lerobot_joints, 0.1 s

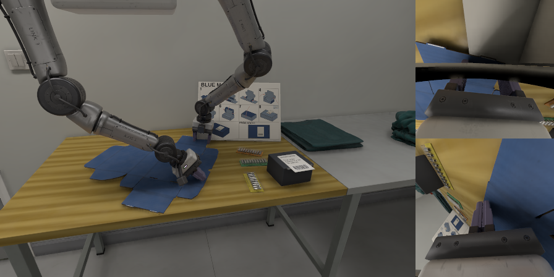R joints 7 -4 -99 56 7 -15 -87, 54 209 19, -5 70 -71, 2 -71 -70, 0. L joints -19 37 -108 76 -35 -45 -71, -269 257 21, -12 -8 -99, 36 93 -12, 60. Torso joints 647. Base. Camera 771 117 480, -91 15 -40, 16 99 -1
{"right_j1.pos": 6.6, "right_j2.pos": -4.2, "right_j3.pos": -98.6, "right_j4.pos": 55.6, "right_j5.pos": 7.4, "right_j6.pos": -14.6, "right_j7.pos": -87.2, "right_grip.pos": 0, "left_j1.pos": -18.9, "left_j2.pos": 37.3, "left_j3.pos": -108.4, "left_j4.pos": 76.3, "left_j5.pos": -35.3, "left_j6.pos": -44.7, "left_j7.pos": -71.0, "left_grip.pos": 64, "t1.pos": 647.1, "forward.pos": 0.0, "left.pos": 0.0, "turn_left.pos": 0.0}

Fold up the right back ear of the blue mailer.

{"right_j1.pos": 6.8, "right_j2.pos": -4.3, "right_j3.pos": -99.0, "right_j4.pos": 55.1, "right_j5.pos": 8.0, "right_j6.pos": -14.5, "right_j7.pos": -87.2, "right_grip.pos": 5, "left_j1.pos": -18.4, "left_j2.pos": 37.3, "left_j3.pos": -109.1, "left_j4.pos": 76.2, "left_j5.pos": -36.0, "left_j6.pos": -43.7, "left_j7.pos": -72.0, "left_grip.pos": 37, "t1.pos": 646.8, "forward.pos": 0.0, "left.pos": 0.0, "turn_left.pos": 0.0}
